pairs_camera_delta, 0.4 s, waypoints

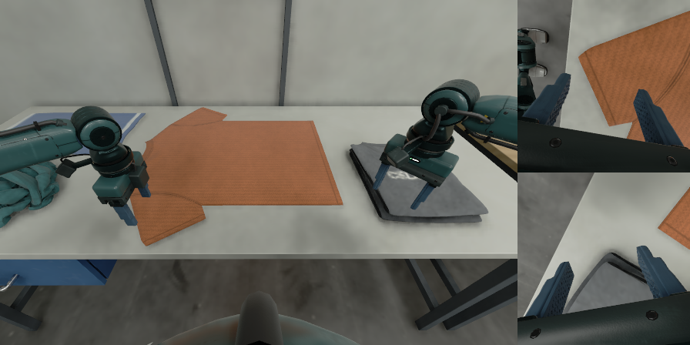R 303 45 498, 0 75 66, -70 -47 53, 72. L -279 78 525, -2 73 68, 1 -68 73, 72. Base. Head 0 42. Camera 1338, 0 -74 -67

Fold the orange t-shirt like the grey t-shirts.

R: position x=-37 y=-7 z=+67 rotation rx=+0.4 ry=+15.0 rz=+13.4 grip=-12 | L: position x=+1 y=+15 z=+13 grip=-12 | base forward=+0 left=+0 turn_left=+0.0 | head pan=+0.0 tilt=+0.1
